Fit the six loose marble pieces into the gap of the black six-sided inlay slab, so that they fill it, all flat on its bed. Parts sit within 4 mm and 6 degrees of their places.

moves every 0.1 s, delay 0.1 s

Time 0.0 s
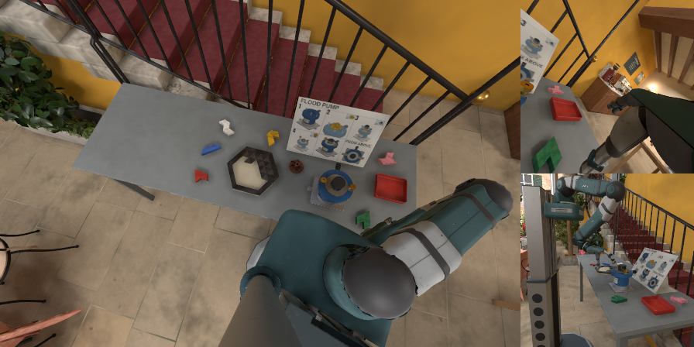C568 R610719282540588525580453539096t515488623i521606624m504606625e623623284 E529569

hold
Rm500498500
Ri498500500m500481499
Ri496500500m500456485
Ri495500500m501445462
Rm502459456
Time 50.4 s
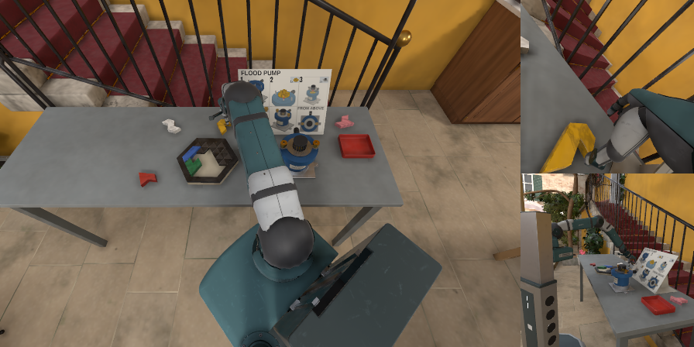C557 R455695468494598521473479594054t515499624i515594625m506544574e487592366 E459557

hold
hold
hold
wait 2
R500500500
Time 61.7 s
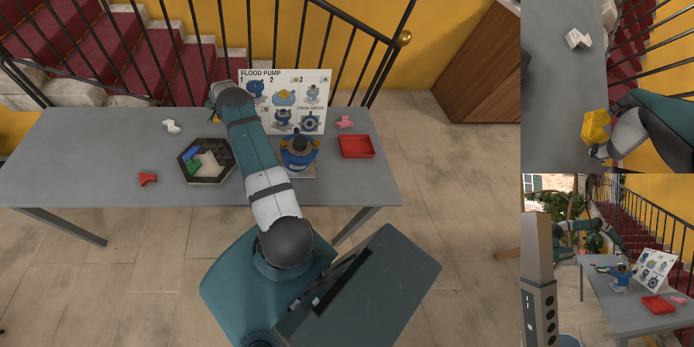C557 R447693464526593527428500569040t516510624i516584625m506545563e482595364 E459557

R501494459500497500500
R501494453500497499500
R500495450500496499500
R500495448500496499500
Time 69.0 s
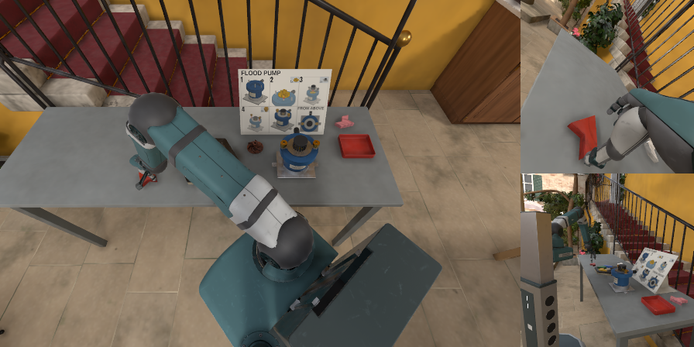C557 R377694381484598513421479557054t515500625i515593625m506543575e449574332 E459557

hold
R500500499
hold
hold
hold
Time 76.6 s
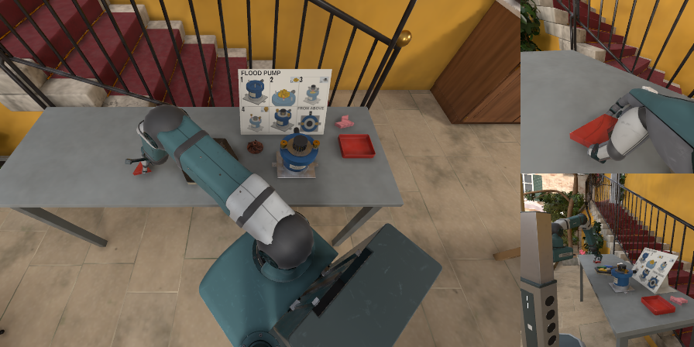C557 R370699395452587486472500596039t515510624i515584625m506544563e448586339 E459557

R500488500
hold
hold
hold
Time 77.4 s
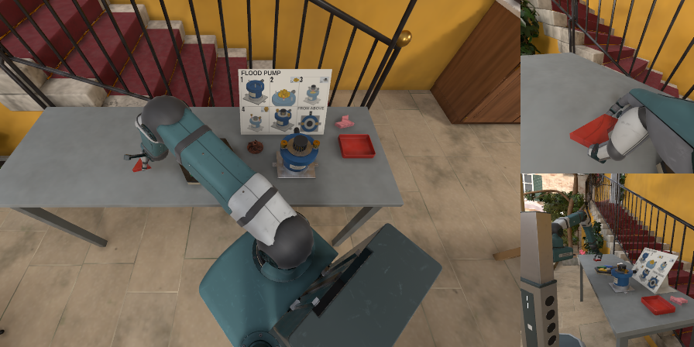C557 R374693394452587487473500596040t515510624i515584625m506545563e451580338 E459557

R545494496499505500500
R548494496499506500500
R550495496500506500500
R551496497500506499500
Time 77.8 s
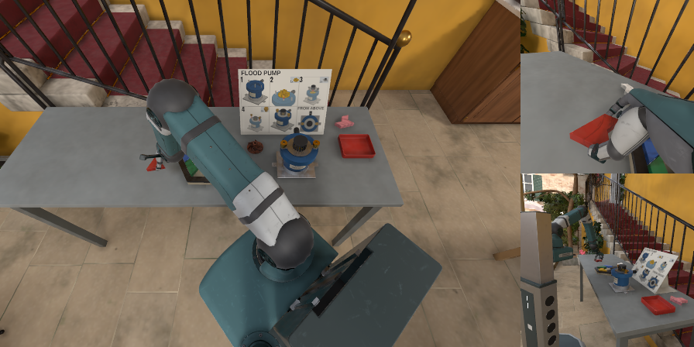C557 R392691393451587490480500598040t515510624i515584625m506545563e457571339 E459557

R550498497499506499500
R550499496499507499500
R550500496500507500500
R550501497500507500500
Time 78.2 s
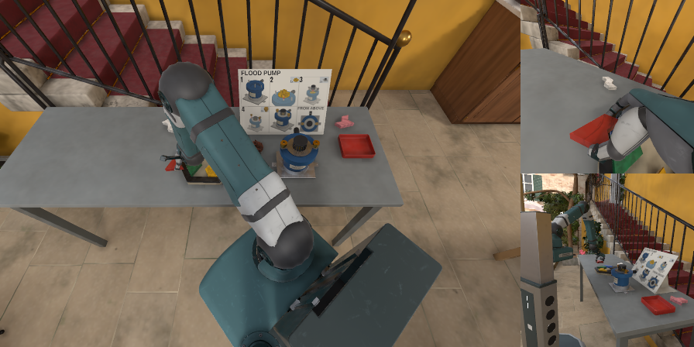C557 R413690391451587495490500599040t515510624i515584625m506545563e465564341 E459557

R547503497500507499500
R541505497499507499500
R527511498
R513515500500502500500
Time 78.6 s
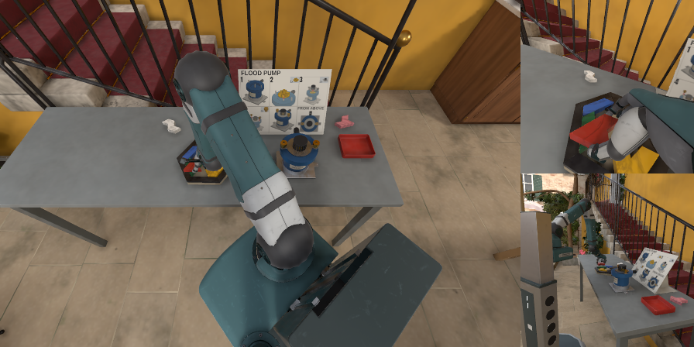C557 R432691390451587500500500600040t515510624i515584625m506545563e472561343 E459557

R505512501
hold
R501500500500500500500
hold
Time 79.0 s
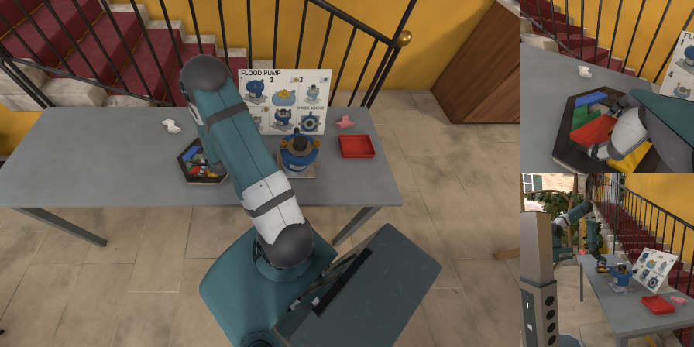C557 R436695390451587501502500600040t515510624i515584625m506545563e473564346 E459557

hold
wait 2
R499500499
R499502498
R500503499
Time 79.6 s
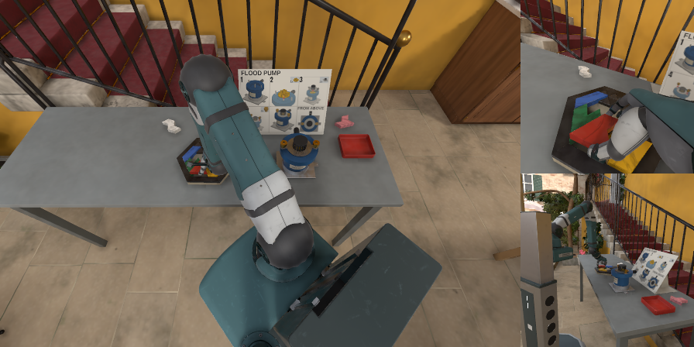C557 R435695390451587501502500600040t515510624i515584625m506545563e472565346 E459557

R500503500t503514499
R500504500
R500505499
R500506499
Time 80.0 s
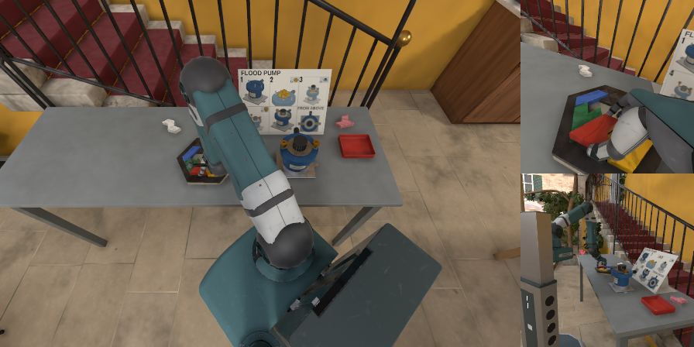C557 R435697389451587501502500600040t516510624i515584625m506545563e472566347 E459557

R500506500
R500506500
R500506500t500514499
R500503500
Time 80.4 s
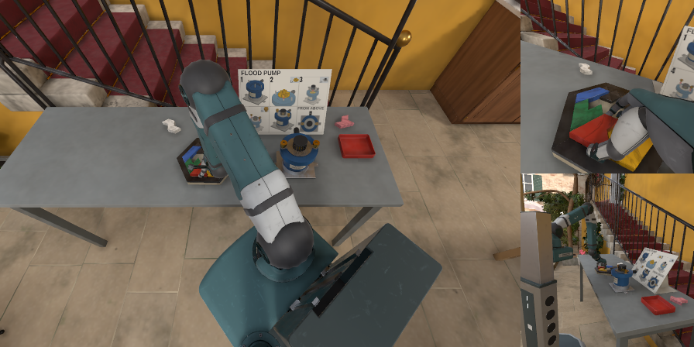C557 R435700389451587500502500600040t517510624i515584625m506545563e471568348 E459557

hold
hold
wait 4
R500500500t500507500i500493500
Rt501500500i500499500
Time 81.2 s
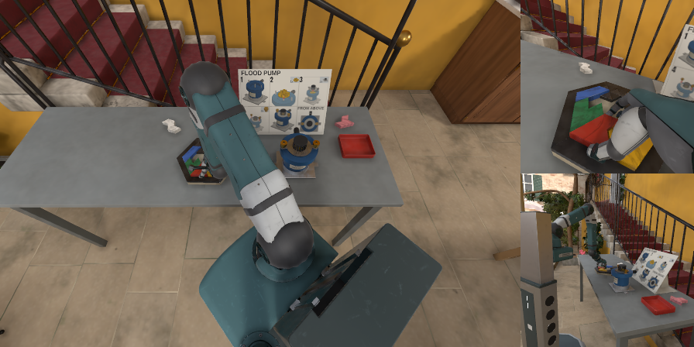C557 R435701389451587501502500600040t516510624i515584625m506545563e471569349 E459557

Rt500498500i500502500
Rt500496500i500504500
Rt500496500i500504500
Rt500497500m500500501
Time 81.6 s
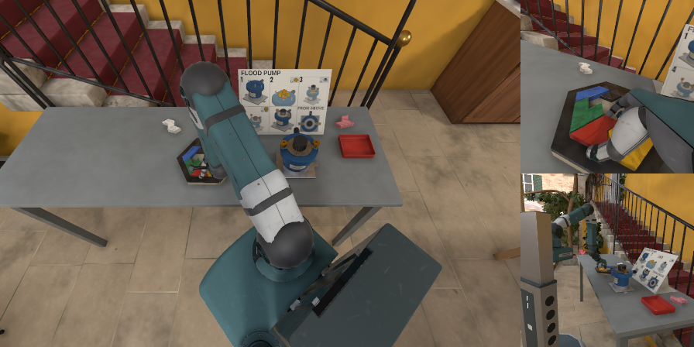C557 R435701389451587501502500600043t516507624i515587625m506545563e471569349 E459557

Rm500499505
Rt499499500m500499506
R500495500m500500506
R500487500t499500500m500500506
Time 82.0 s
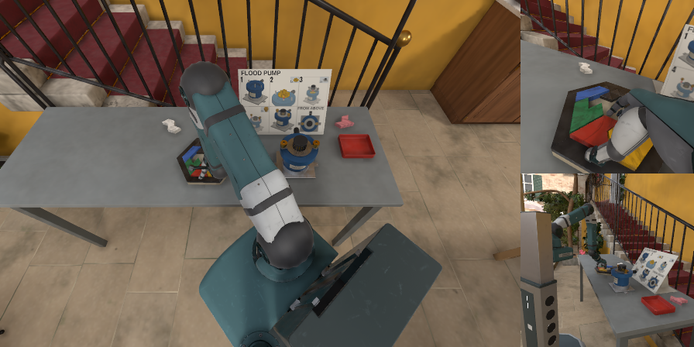C557 R435700389451587501502500600047t516504624i515589625m506544568e471569349 E459557

R500481500m500500505
R500479500m500500504
R500484500
R500492500
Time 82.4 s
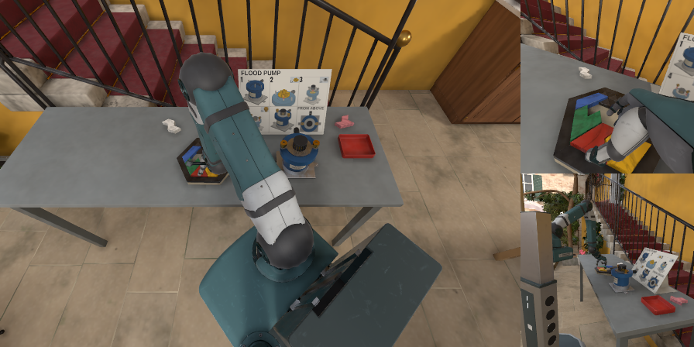C557 R435693389451587501502500600047t515504624i515589625m506544574e473563346 E459557

hold
hold
hold
B509500500
B524500500
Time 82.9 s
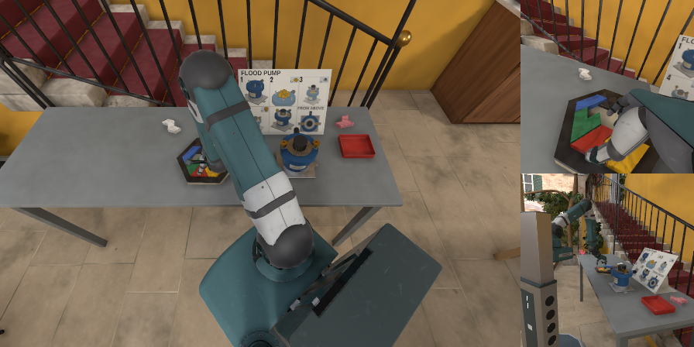C557 R435692389451587501502500600048t515504624i515589625m506544574e473561344 E459557

B540500500
B550500500
B553500500
B548500500
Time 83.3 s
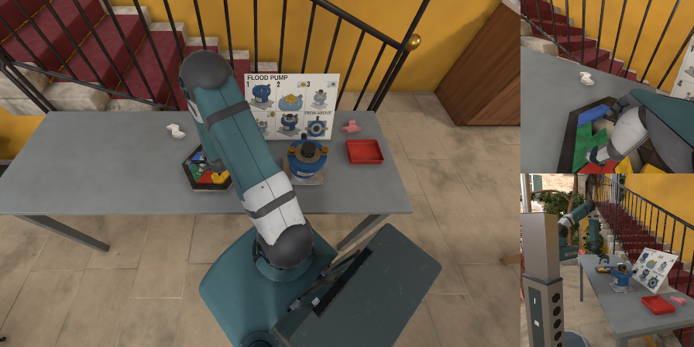C557 R435692389451587501502500600048t515504624i515589625m506544574e474561344 E459557

B536500500
B520500500
hold
hold
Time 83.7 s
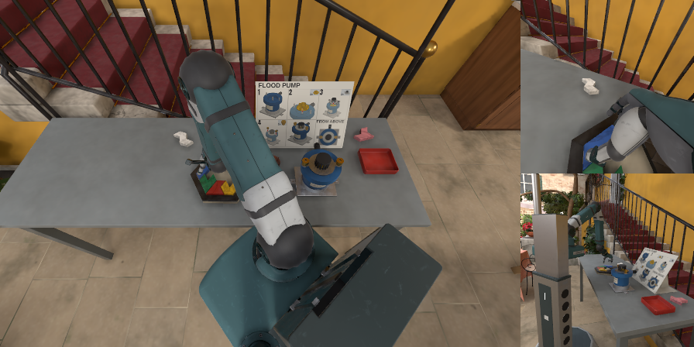C557 R436692389451587500502501600048t515504624i515589625m506544574e474561344 E459557

hold
hold
hold
hold
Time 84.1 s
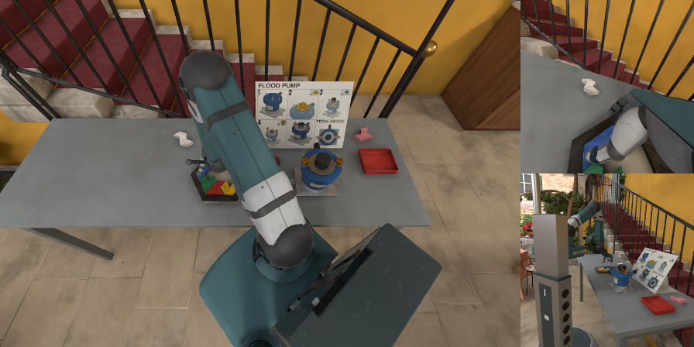C557 R435692389451587501502500600048t515504624i515589625m506544574e474561344 E459557

R494499510502498498500t500506500i501492500
R488498521503495496500t500511500i501488500
R481497533505492493500t500511500i500494500
R477496540507490492500t500503500i500495500
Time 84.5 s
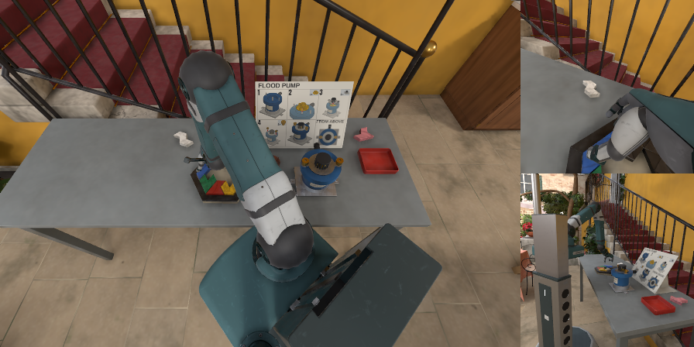C557 R433692393454589501499498600039t515509625i515582625m506544574e473562345 E459557

R474497545508489491500t500502500
R473498547509489491500t500498500i500499500
R472498548509489491500t500504500i500495500m500500499
R472499548510489492500t500502500i500499500m500499500
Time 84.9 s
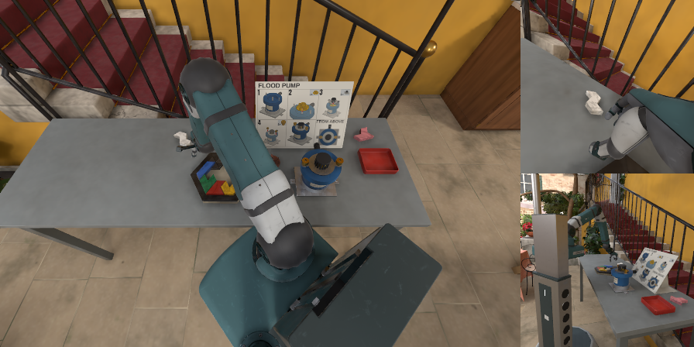C557 R423691412465593504482489598032t515514625i515578625m506544574e471568348 E459557

R473501548511489492500t500505500i500495500m500500499
R473503548511490493500t500501500i500501500m500500501
R473504548511491494500
R473506547511492495500t500499500
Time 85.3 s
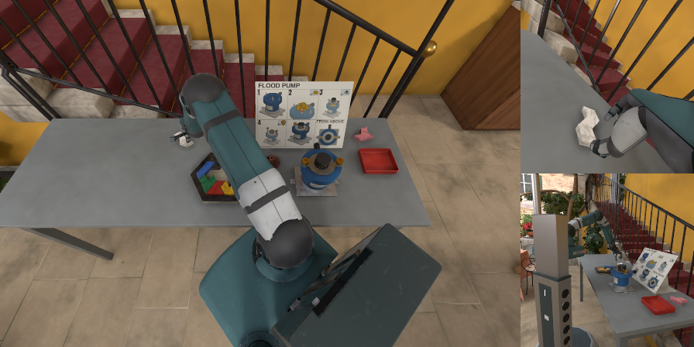C557 R412691432475596512465479591027t515517625i515575625m506543574e468579353 E459557

R475506545511492495500
R477507541511493496500i500501500
R481506534509495497500
R486505525507497498500
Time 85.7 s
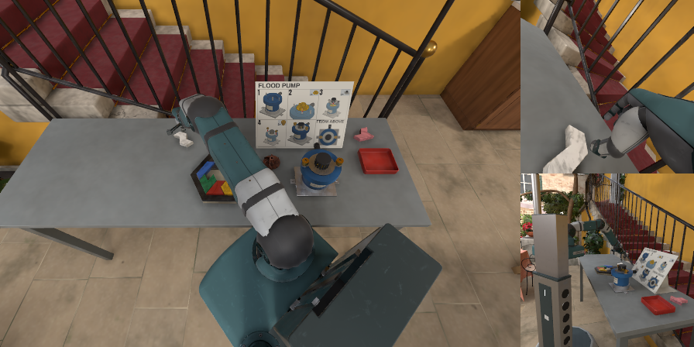C557 R401694451481595524453470583029t515517625i515577625m506544575e465598357 E459557

R493502514505498500500
hold
hold
R500500500500500500500
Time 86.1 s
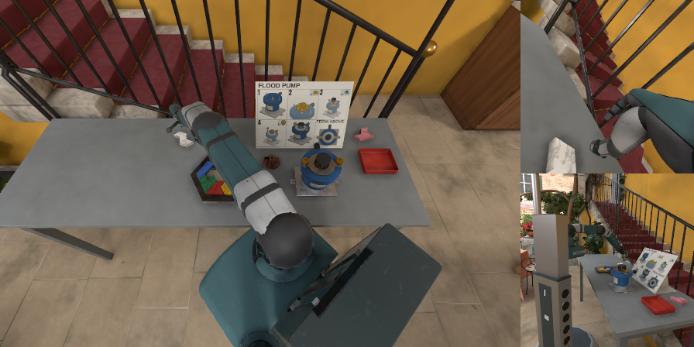C557 R398695458482594530450465579029t515517625i515577625m506544575e465609358 E459557

R500500500
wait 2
R500510500
R500519500
R500525499
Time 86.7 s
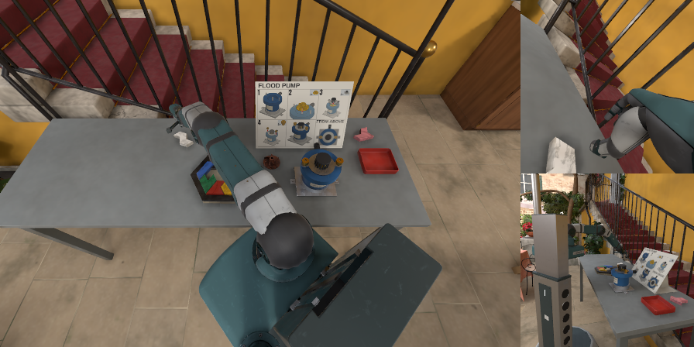C557 R398696458482594530450465579029t515517625i515577625m506544575e464610359 E459557

R498522497
R493514490500499500500
R487505484500497500500
R485501480500497500500
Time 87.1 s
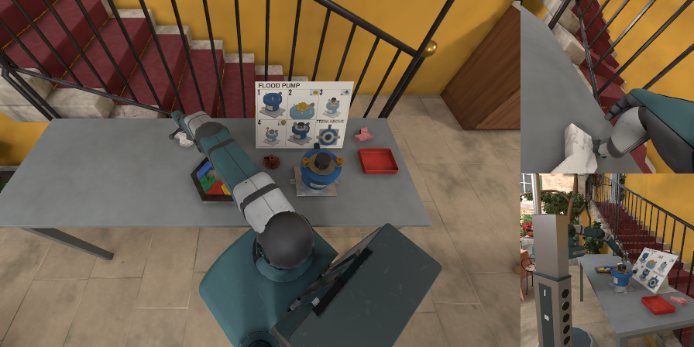C557 R396705456481594529449465579028t515517625i515577625m506544575e464617358 E459557

R485501479500497500500t501498500
R487501478500497500500
R490501477500497500500
R492501476500497500500t502497500
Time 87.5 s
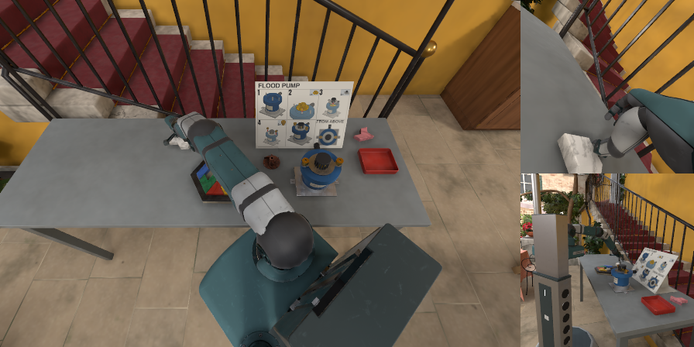C557 R390705448480594528446465577028t514518624i515577625m506544575e460612356 E459557

R495501475500497500500
R499501474500498500500t502496500
R502501474500498500500
R505501475500498500500
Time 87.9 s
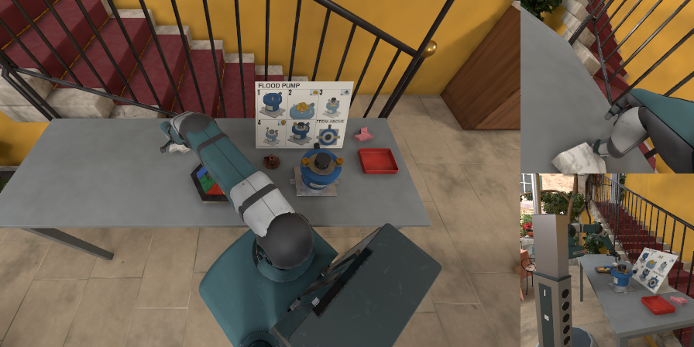C557 R388704438479594528443465574028t515517624i515577625m506544575e458605353 E459557

R507501477
R507498481
R505492487t500497500
R502484494500500500500t499497500
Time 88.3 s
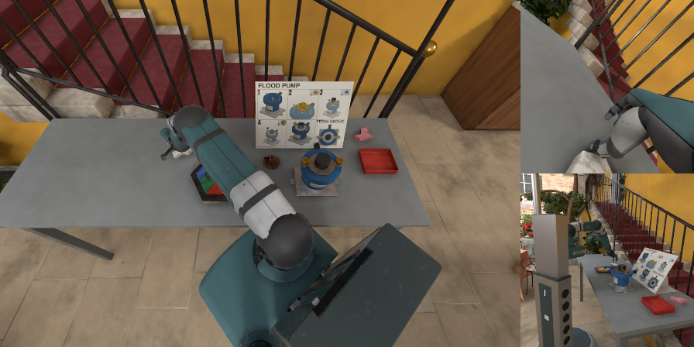C557 R390704428478594527441465573029t516516624i515577625m506544575e457597352 E459557

R501479498499500500500t499499500
R505482499495503500500t499502500
R510489499491506501500
R515494498487509503500
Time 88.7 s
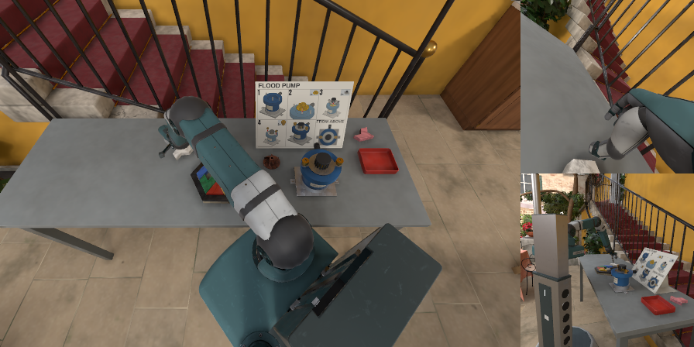C557 R392697427478594525442467575031t516514624i515577625m506544575e458589350 E459557

R517495498486511504500
R518496498486512504500
R517498497486513505500
R517499497487513506500
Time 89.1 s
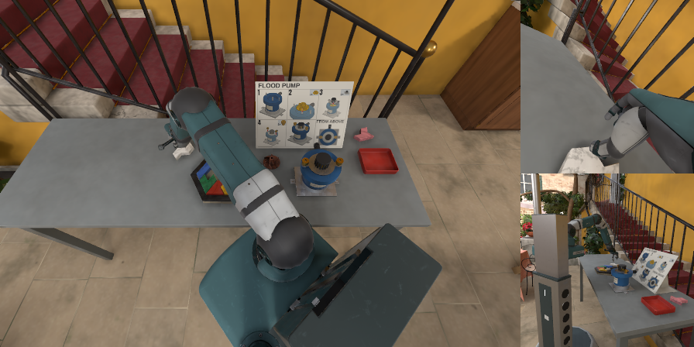C557 R398695425476596510456480587030t515516624i515577625m506544575e461584351 E459557

R517501498488514506500
R516502498489513506500
R514502498490513506500
R512503498492511505500
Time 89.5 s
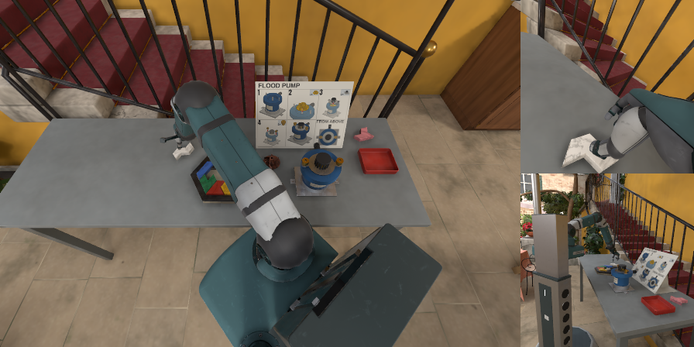C557 R405695423468595499475493597030t515516624i515577625m506544575e464581351 E459557

R509502498494508504500
R505501499
hold
R501500501500500500500
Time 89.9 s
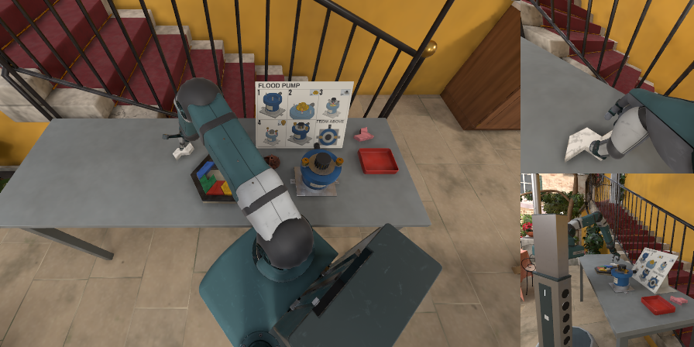C557 R408696422462592495487500599030t515516624i515577625m506544575e465579351 E459557

hold
R500500500
hold
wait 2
R501504496500502502500t500502500i500498500
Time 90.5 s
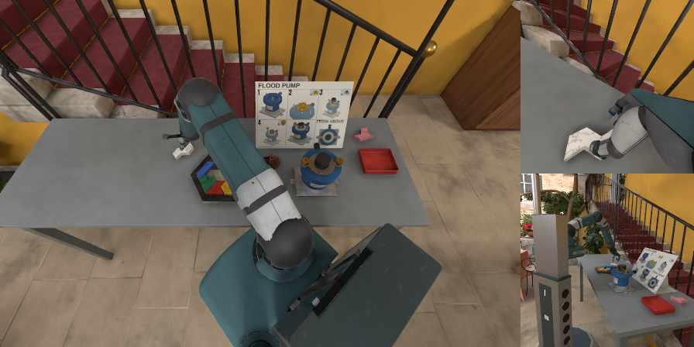C557 R408696422462592495488500599030t515516624i515577625m506544575e466580351 E459557

R502510493499504504500t500507499i500494499m500500498
R502515493499504504500t500502500i500498500m500500499
R501518495500502503500t500507499i500494499m500500498
R500519497500501502500t500498501i500502501m500500501
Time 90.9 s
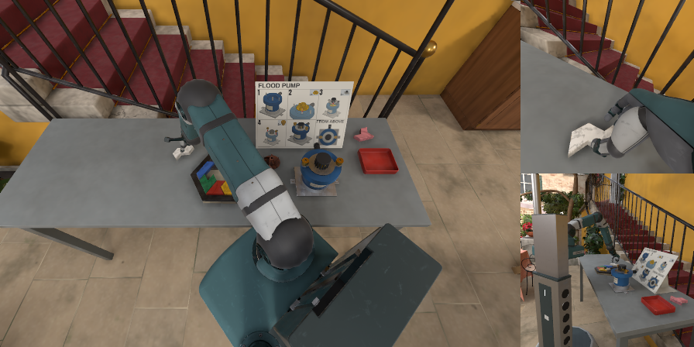C557 R409699420458591496491500600024t515520624i515574625m506544573e465581352 E459557

R500516499
R500510500
Rt500499500
hold
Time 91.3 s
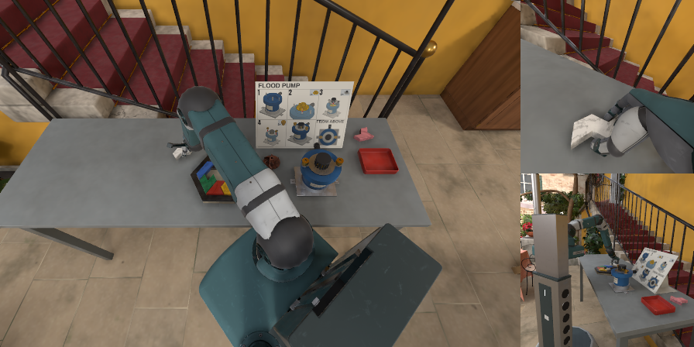C557 R408706419457590496492500600026t515518625i515575626m506543574e464586353 E459557

R501500500t500507500i500494500
Rt500506500
Rt500506500i500494500
Rt500505500i500498500
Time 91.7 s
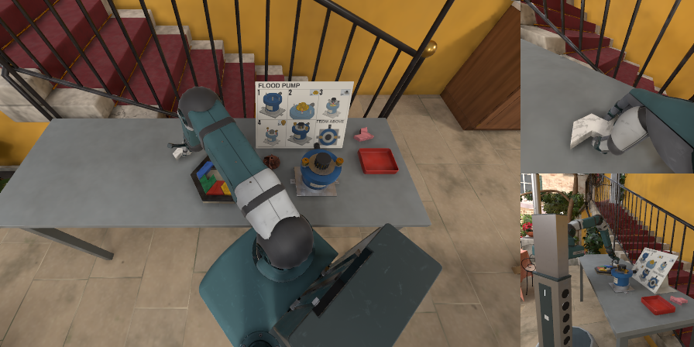C557 R409706419457590497492500600019t515524625i515571626m506543574e464586353 E459557

Rt500505500
Rt500505500
Rt500504499i500493499
Rt500508497i501488497m500500497
Rt501512496i502484496
Rt501513496m500500497
Rm500500497
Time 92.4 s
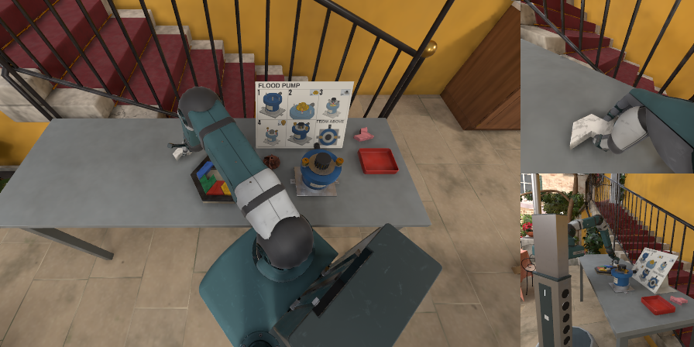C557 R409706419457590497492500600014t515527624i515568625m506544572e464586353 E459557

Rm500500497
Rm500500497
hold
R499499500501497497500m500500497
R498499500501493493500
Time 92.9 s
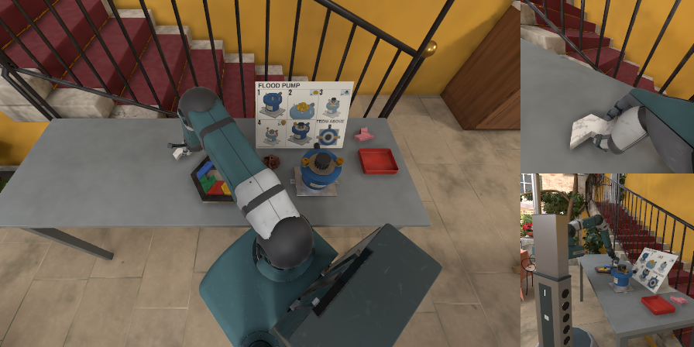C557 R409706419457590497493500600014t515527624i516568625m506544568e464586353 E459557

R498499501501491491500m500500497
R498498501502490490500
R498499500502489490500
R498499500502488490500m500501498
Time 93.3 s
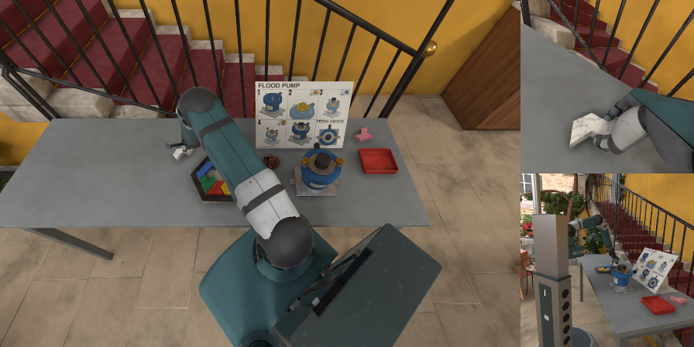C557 R408706420468594494481500598014t515527624i516568625m506544564e464586353 E459557

R498499500503489491500
R498499500502491493500
R500499500500498499500
R501498500499506505500
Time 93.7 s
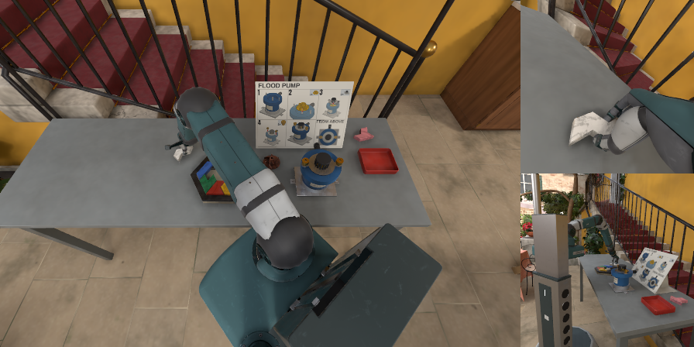C557 R408706420481598493466500594015t516527624i516568625m506545563e463586353 E459557

R502498500498511509500
R502497500497513510500
R503496500497512510500
R502492500498510509500
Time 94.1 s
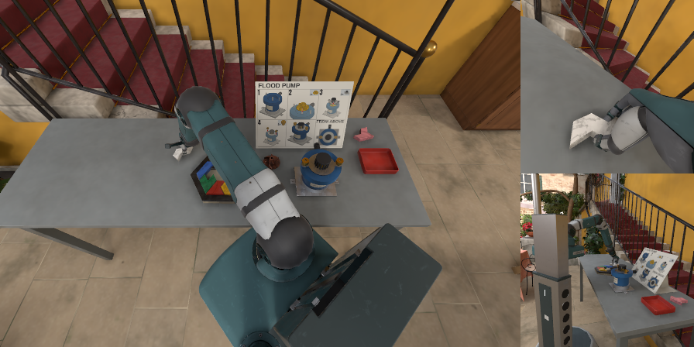C557 R408705419470595493478500598015t515527624i516568625m506545563e463585353 E459557

R502485500499506506500
R501477500
R501475500
R500477500
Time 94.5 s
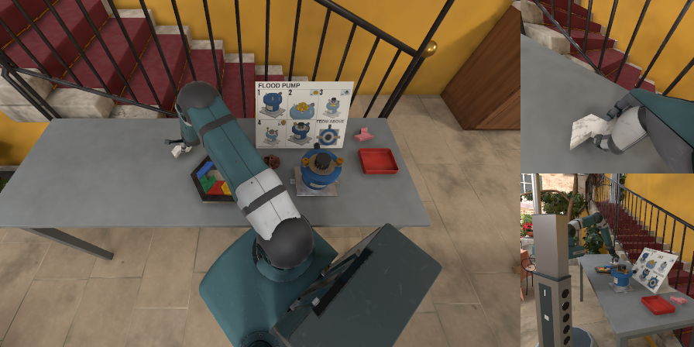C557 R409700420461592495488500599015t515527624i516568625m506545563e465581352 E459557

R500486500
hold
hold
hold
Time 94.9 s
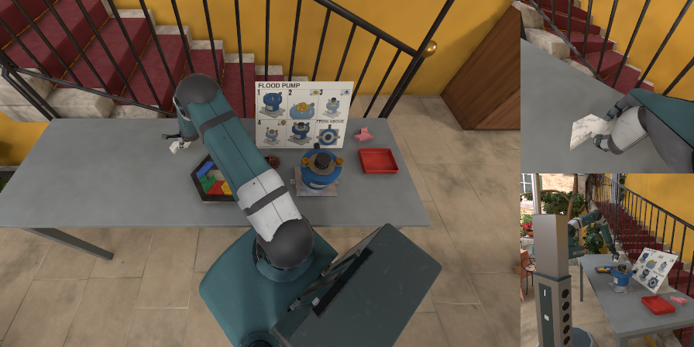C557 R409693420461592495488500599015t515527624i516568625m506545563e466576350 E459557

R508498494500501500500
R516496488
R525494481500502500500
R531493477500503501500
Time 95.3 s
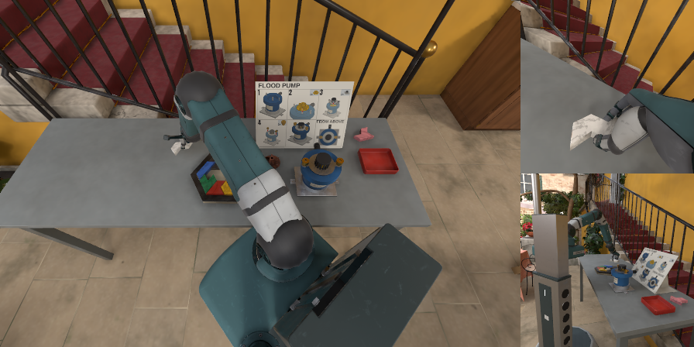C557 R412693417461592495488500599015t515527624i516568625m506545563e467574349 E459557

R536493473500503501500
R539494471500503500500
R540495470500504500500
R540497470500504500500
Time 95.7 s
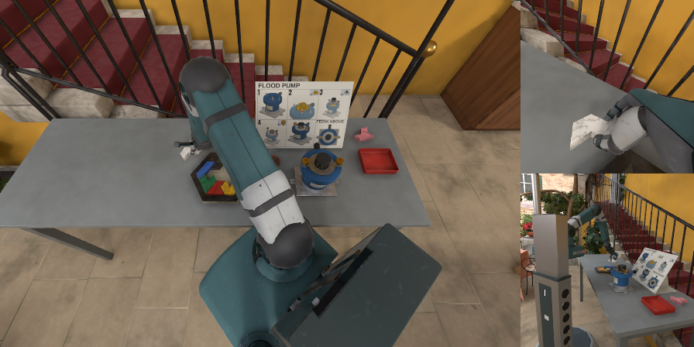C557 R426690407460592498493499600015t515527624i516568625m506545563e473564346 E459557

R540499471499504500500
R539501471499505500500
R536503473500505500500
R532506476500504500500t502513497
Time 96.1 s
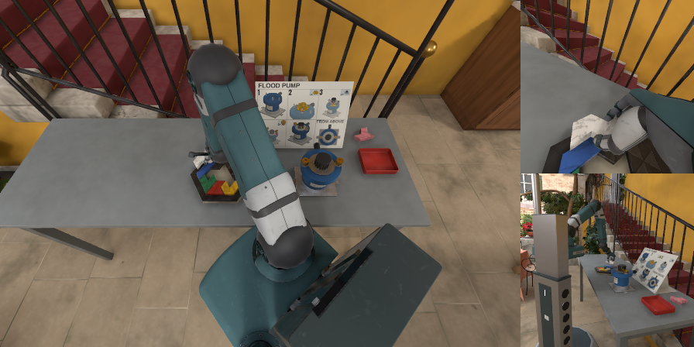C557 R442690394460592500499500600015t515527624i516568625m506545563e478558344 E459557

R521512484500503500500
R510516492
R503512498
hold
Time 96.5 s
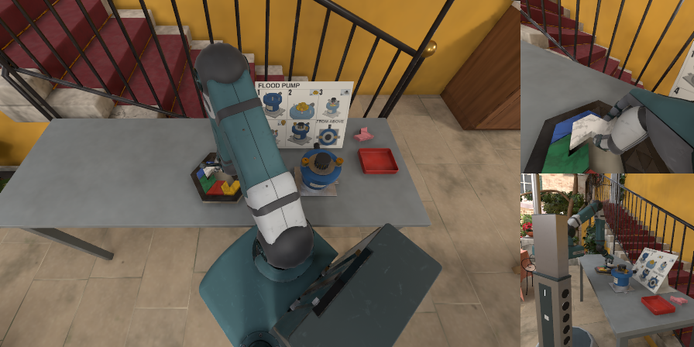C557 R452694387459591502504499600015t515527624i516568625m506545563e480560347 E459557

hold
hold
hold
hold
hold
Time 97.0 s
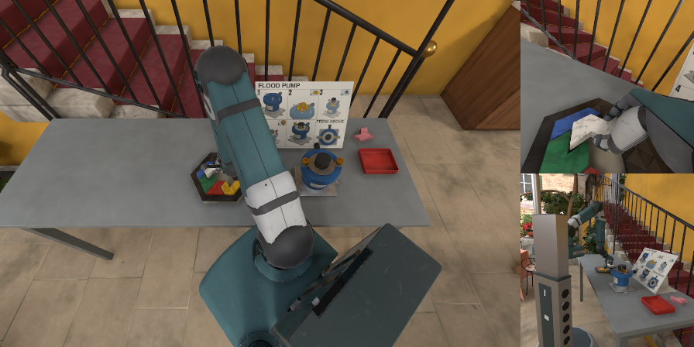C557 R452695387460591502504499600015t515527624i516568625m506545563e480561348 E459557

hold
R499501500500499499500
R499502500
R499503500
R500504499
R500505499
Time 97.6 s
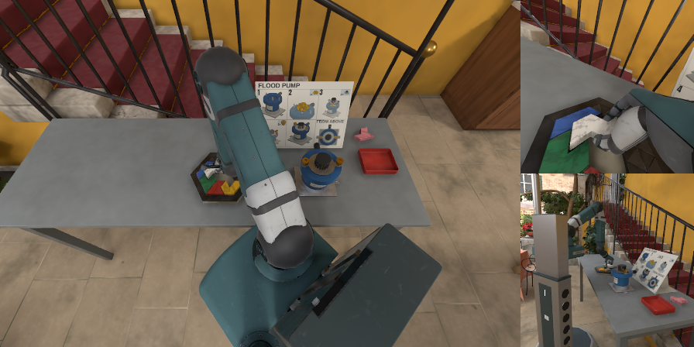C557 R452696387460592502503499600015t515527624i516568625m506545563e480562348 E459557

R500506500
R500506501
R500506500
R500506500
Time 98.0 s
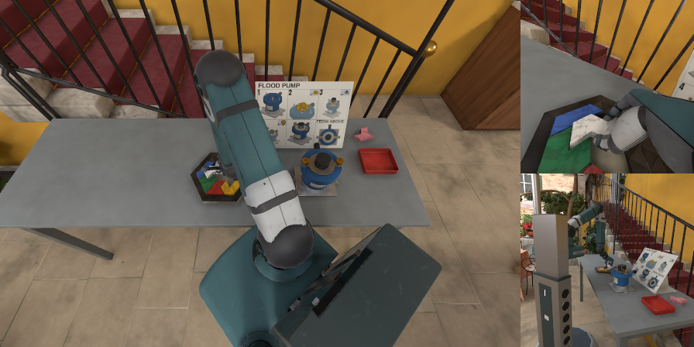C557 R452699387460592502503499600015t515527624i516568625m506545563e479564350 E459557

hold
hold
hold
hold
